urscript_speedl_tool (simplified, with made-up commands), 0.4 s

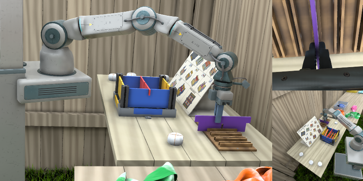R 350 485 1380, -1 100 0, 15 0 -99, 5. Base. Camera 544, 2 28 96, 100 -8 0

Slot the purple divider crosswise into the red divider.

speedl(in_tool([-0.002, -0.002, -0.072, 0.00, 0.00, 0.00]), a=5)
rq_move(255)
set_base([0.000, 0.000, 0.000])
